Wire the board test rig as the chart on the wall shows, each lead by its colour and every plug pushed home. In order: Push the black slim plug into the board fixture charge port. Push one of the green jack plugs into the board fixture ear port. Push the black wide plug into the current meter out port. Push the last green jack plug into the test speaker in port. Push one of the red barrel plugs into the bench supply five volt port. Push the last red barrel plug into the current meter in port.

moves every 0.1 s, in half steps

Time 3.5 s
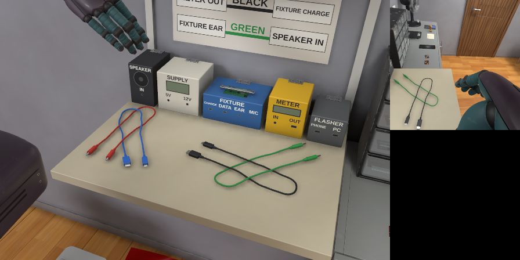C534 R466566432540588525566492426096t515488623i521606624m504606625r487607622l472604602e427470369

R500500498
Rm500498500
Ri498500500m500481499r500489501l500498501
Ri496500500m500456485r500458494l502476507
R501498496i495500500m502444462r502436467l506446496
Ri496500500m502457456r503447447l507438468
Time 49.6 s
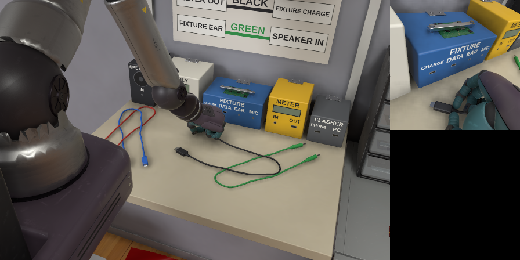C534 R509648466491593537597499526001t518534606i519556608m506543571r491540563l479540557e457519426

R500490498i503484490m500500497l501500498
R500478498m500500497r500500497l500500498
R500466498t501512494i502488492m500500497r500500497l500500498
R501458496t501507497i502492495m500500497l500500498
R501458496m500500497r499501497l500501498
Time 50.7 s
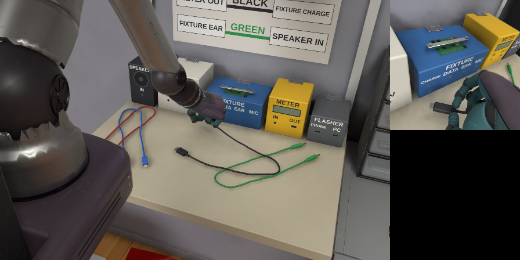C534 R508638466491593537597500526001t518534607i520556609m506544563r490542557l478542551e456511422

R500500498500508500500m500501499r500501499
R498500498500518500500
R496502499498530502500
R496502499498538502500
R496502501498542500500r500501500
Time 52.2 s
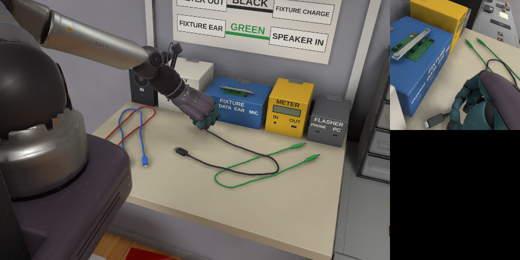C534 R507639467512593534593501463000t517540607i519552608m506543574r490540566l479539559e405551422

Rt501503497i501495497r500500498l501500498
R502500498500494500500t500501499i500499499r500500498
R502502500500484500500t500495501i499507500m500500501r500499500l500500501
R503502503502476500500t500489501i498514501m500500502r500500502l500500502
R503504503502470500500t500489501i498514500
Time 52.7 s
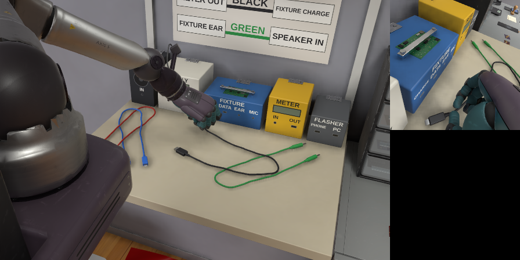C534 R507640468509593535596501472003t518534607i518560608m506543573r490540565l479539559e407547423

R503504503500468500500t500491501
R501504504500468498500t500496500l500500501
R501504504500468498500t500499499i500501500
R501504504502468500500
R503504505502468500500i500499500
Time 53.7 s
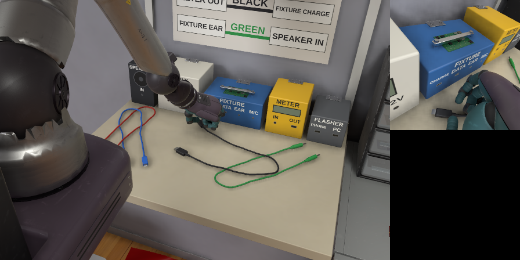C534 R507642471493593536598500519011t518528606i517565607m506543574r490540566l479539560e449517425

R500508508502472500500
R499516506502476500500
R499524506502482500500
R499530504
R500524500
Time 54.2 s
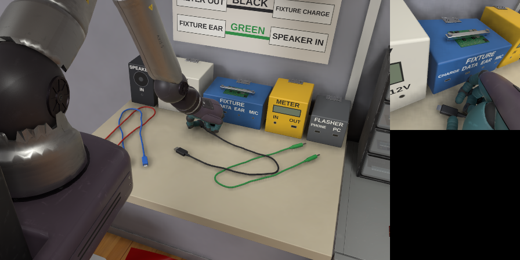C534 R507647473488593536594500533011t518528606i517565607m506543574r490540566l479539560e462517425

hold
R500504498
Rt500502500i500498500
Rt500505500i501495500
hold
Ri501496501
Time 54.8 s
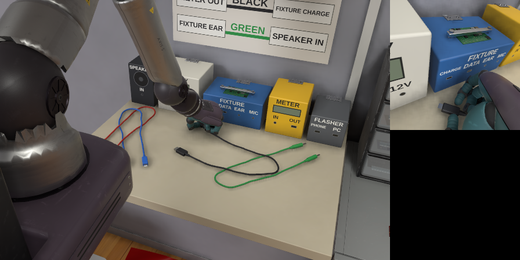C534 R507648473488593536594500533006t518532606i518562607m506543574r490540566l479539560e463519425

Ri500496501
Rt499501501i500496501
Rt499497500i500495500
Rt500502499i500497498l500500499
Rt501508496i502492495m500500498r500500497l500500498
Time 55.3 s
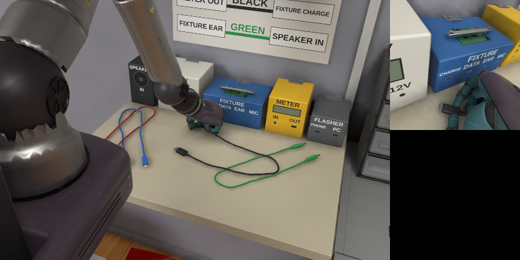C534 R507648473488592536594500533004t517532606i518557608m506543574r490540566l479539560e463519425

Rt502515493i503489492m500500497l501500497
Rt502514493i503488493m500500497r500500497
R500496498t501515493i500486492m500500497r500500497l501501497
R500490498t501514493i494489493m500500497r500500497
R503480497t502515492i494488493m500500497l500500498
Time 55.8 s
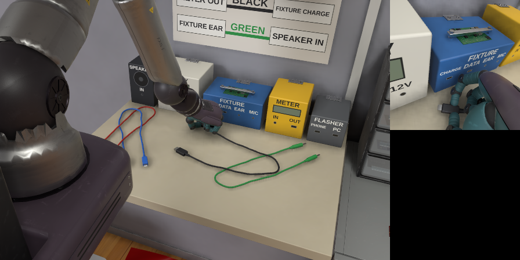C534 R507647473488593536594500533001t517534606i522557608m506543569r490540561l479540555e463518425

R502468498t501510495i498490494m500500497r500500497l500500498
R500460498t501506497i499493496m500500497l500500498
R500458498m500500497r500501497l500501498
R500464498i501492496m500500497l500501498
R500474498m500501498
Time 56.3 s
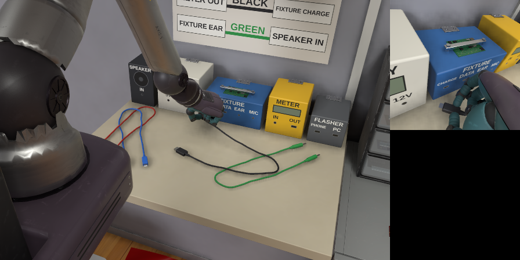C534 R507640473488593536594500533001t517534606i519558608m506543565r490541558l479541552e461512422

R500484498r499501499
Rm500501499l500501499
hold
Rm500501499r500501499
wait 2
R497500487500510500500
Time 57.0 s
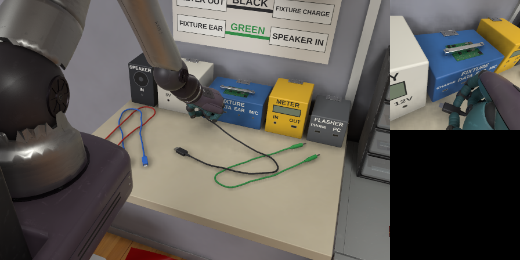C534 R507638473488593536594500533002t517534606i518558608m506545563r490542556l478542551e461511421

R493500476500520500500
R487502465500532498500
R488502461500538498500
R489504463499544496500t500507497r500501500
R494504472499546496500t500508496i502491495
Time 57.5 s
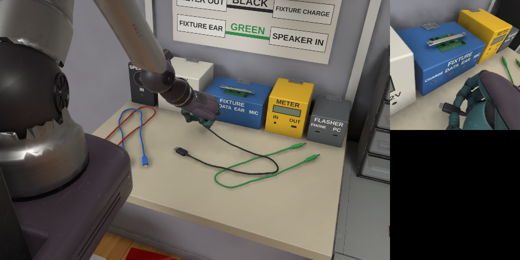C534 R505639466496593537599499512002t517534606i518558608m506545563r490542556l478542551e445514424

R497506483499546496500t500510495i502489494
R501502496500544498500t502512494i503487492e282666488
R502498511502542498500t502514493i503486491e292702468
R503494523505538497500t502515492i503484490
R507494526503536497500
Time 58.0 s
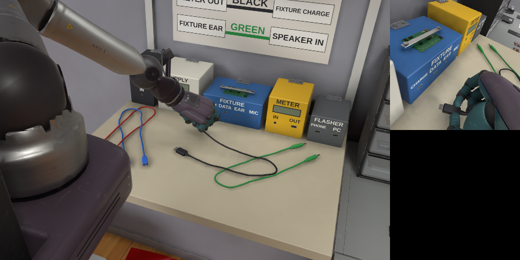C534 R506640466509593537598498480002t516534606i519558609m506545563r490543556l478542551e406544422

R513498525501534496500
R513500523498530498500i502485490
R512502521498526498500
R507500514t502514493i502486491
Rt502509495i502490493r500500499
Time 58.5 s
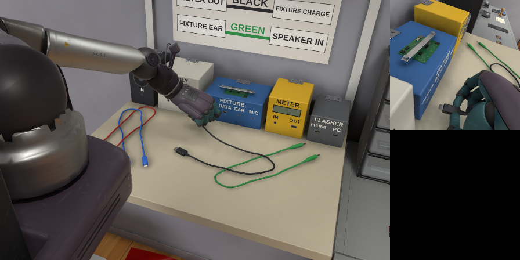C534 R508640471519592534592496461002t516534606i518558609m506545563r490543556l478542551e401564419

Rt502507497i502492495
Rt501507497
hold
hold
R504498501500504500500
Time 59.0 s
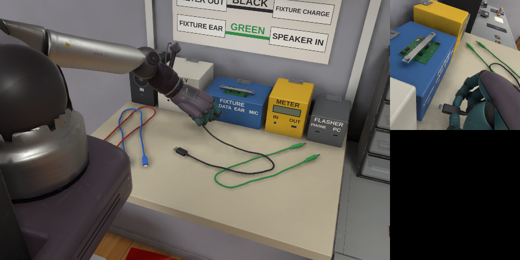C534 R508640471519592533592496460002t516534606i519557609m506545563r490543556l478542551e401565419

R503498503500508500500
R505498505500512500500
R505498505500512500500
R505498505500512500500
R505498505500510500500
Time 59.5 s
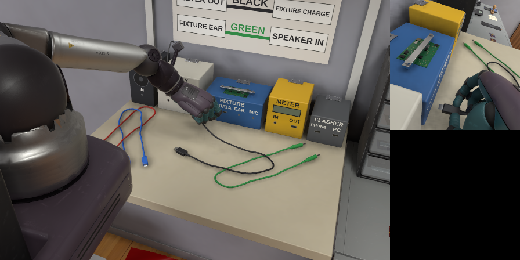C534 R509640473521592532588496453002t516534606i519557609m506545563r490543556l478542551e402567420

hold
hold
hold
hold
R502498500501500504500
R502498502503500507500
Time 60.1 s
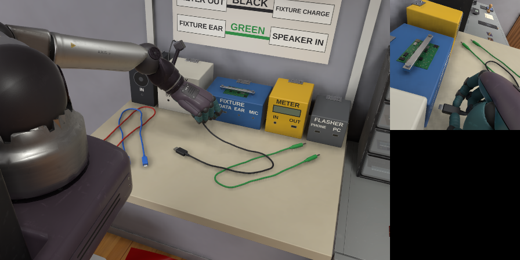C534 R509640473522592531587496451002t516534606i519557609m506545563r490543556l478542551e403568420

R503498505
R505500507
R505500507
R504498509
R505498507
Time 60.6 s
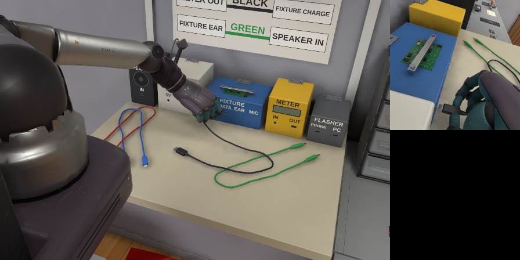C534 R510640475520593532587499451002t516534606i519557609m506545563r490543556l478542551e405567421

R505498505
R505498505500502500500
R503500505500504500500t501508496i501491495
R503500505t502510495i502489493
Rt503511494i502488492
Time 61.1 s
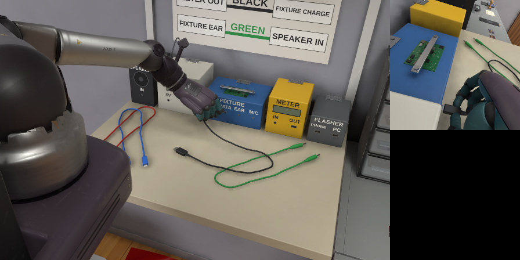C534 R510640476520593532586499449002t515534606i519558609m506545563r490543556l478542551e406567422

Rt503513493i502487491
Rt503514493i501486491
Rt503515492i501485490
Rt504515492
hold
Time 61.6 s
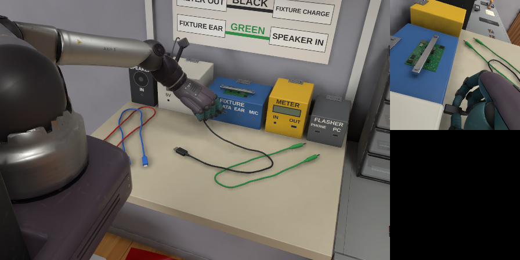C534 R510640476520593532586499449002t514535606i520558609m506545563r490543556l478542551e406567422

R502498500500500498500t505517490i502483488
R503498503497500493500i502482488
R503498505494500489500
R505498507491498484500
hold
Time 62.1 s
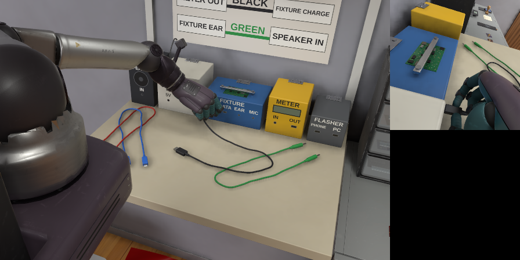C534 R511640477525592529586493449002t514535606i519558609m506545563r490543556l478542551e406571421

R505498507498498498500e504512499
R505498507506500509500e510486508
R505500505509500516500
R505500505512500521500
R505498505512500521500
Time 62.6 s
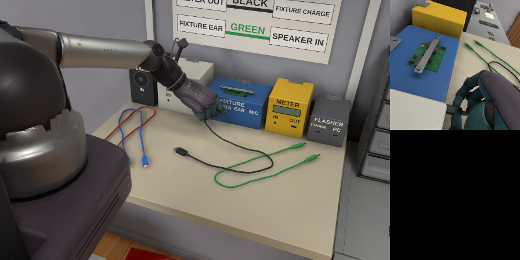C534 R511640477521593532586498450002t513535606i519558609m506545563r490543556l478542551e407569422

R505498505512500521500
R505498505512500521500
R505498505512500521500
R503498505510500519500
R503496507506500509500t507518489
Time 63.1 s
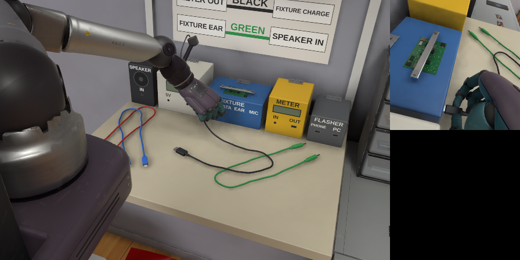C534 R511640477507592539585515450002t513535606i519558609m506545563r490543556l478542551e412558425

R503496507499500496500
R501496506491498484500
R500496508489498477500
R502496509490500479500
hold
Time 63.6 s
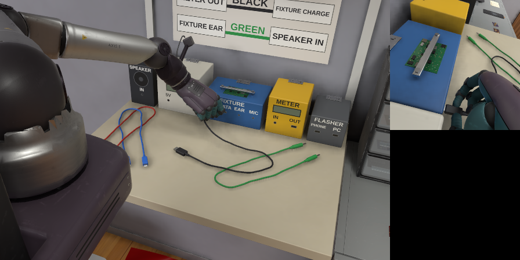C534 R511640477516593535586504450002t513535606i519558609m506545563r490543556l478542551e409564423

hold
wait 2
R502498502t508517490
R502500498500500502500t506513493i502486491
Rt502505498i500495497
Rt500499500i500501500
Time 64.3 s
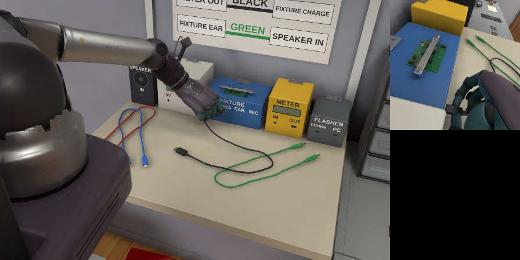C534 R511640477517593533586502449002t514535606i520558609m506545563r490543556l478542551e408565423

Rt499496501i499503500
Rt500494501i500505500
R500498498t502493500i499507499m500499505r500498504l500498504
Rt503498500i499505499m500498507r500499503l500499503
Rt503500500i499502499m500499508r500498507l501498506
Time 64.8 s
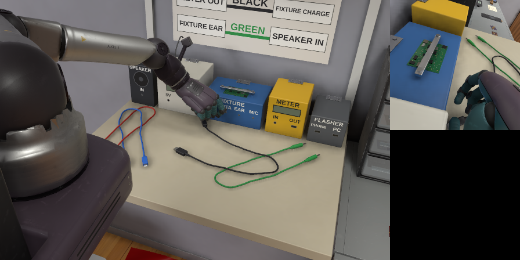C534 R511640478517593533586502449012t515528606i518565608m506544566r490541558l478540553e408565423

R501498496t502501500m500500506r500499504l500500503
R500498492502498498500t502501500m500500505l500500503
R499498487505494495500r500500502l500500502
R496498483507492495500r500500502
R494500482508492493500e475504484
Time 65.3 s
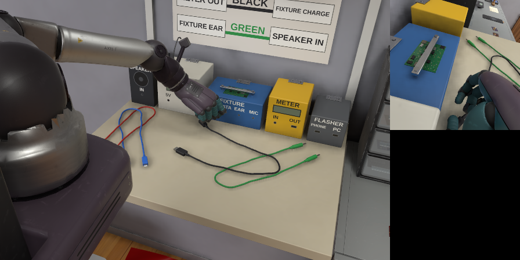C534 R510640476518592536587502452010t517529606i518565608m506543574r490540563l478540558e406565422

R496500483507492495500r500500502l500500501e477506485
R496500481507492495500r500500502e477504485
R496498483507492495500e480496488
R496498483507492495500
Rl501499501
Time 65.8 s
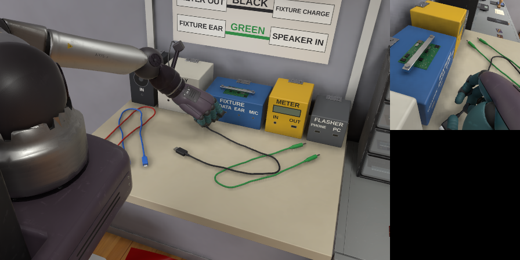C534 R509640473519589541590501457009t518530606i518565608m506543574r490540566l478540559e402564419

R500500492
hold
hold
hold
R503500497496488501500
R505500495491478502500
